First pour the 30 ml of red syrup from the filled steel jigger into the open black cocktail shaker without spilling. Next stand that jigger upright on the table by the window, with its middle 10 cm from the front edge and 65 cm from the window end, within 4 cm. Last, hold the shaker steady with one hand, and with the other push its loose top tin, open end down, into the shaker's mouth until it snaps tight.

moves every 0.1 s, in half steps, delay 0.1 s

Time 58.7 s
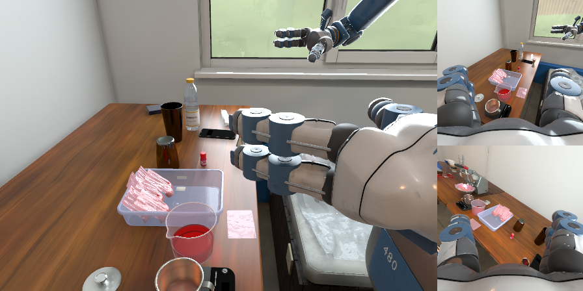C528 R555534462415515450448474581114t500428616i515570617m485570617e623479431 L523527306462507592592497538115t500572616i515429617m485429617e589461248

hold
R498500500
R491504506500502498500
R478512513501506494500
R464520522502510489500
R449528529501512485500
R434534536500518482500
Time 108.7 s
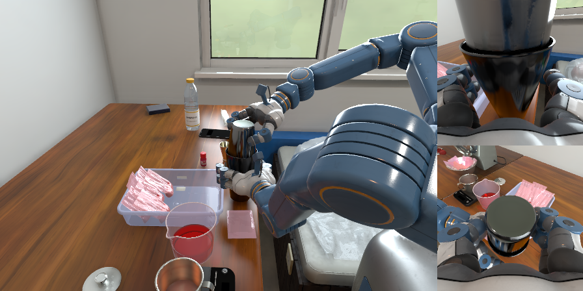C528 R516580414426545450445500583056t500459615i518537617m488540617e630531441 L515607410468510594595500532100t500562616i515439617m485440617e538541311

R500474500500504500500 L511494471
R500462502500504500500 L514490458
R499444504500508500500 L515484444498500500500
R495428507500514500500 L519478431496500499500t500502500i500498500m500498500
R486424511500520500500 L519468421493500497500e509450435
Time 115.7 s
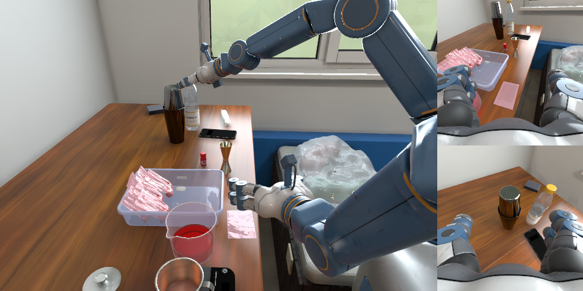C528 R480563481431546556563500578110t500433616i516566617m485566617e573509406 L523589369469524592595500532111t500567616i515434617m485434617e552511278

hold
hold
hold
R502498500
hold
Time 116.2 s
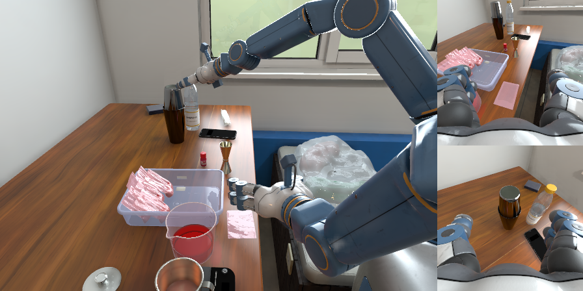C528 R480563481431546556563500577110t500433616i516566617m485566617e573509406 L523589369469524592595500532111t500567616i515434617m485434617e552511278

hold
hold
hold
hold
hold
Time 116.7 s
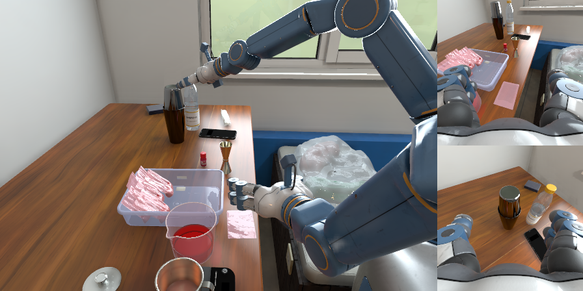C528 R480563481431546556563500577110t500433616i516566617m485566617e573509405 L523589369469524592595500532111t500567616i515434617m485434617e552511278

hold
hold
hold
hold
hold
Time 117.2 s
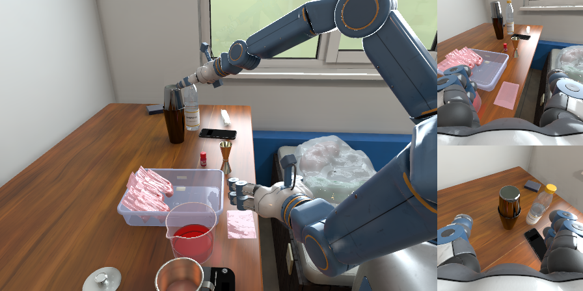C528 R480563481431546556563500577110t500433616i516566617m485566617e573509405 L523589369469524592595500532111t500567616i515434617m485434617e552511278

done
